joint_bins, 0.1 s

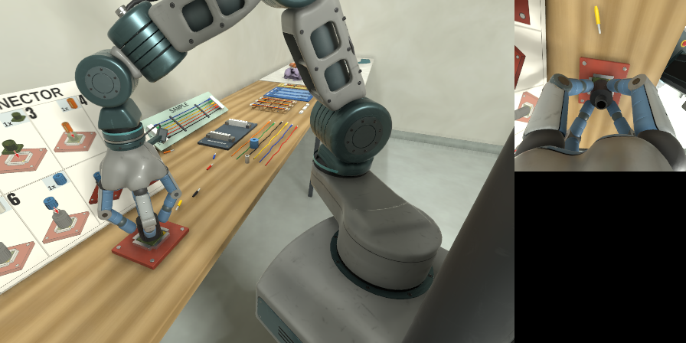R joints 27 -89 22 103 0 55 -109, 389 262 57, 0 0 -100, -99 17 0, 39, tips 0 -29 157, 29 0 158, 0 29 158, -28 0 158. Torso joints 493. Base. Camera -52 361 405, 66 -56 -51, -64 -77 1

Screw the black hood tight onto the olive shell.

127 129 128 129 128 128 153 55 128 129 127 128 128 128 128 128 128 129 128 128 128 128 128 128
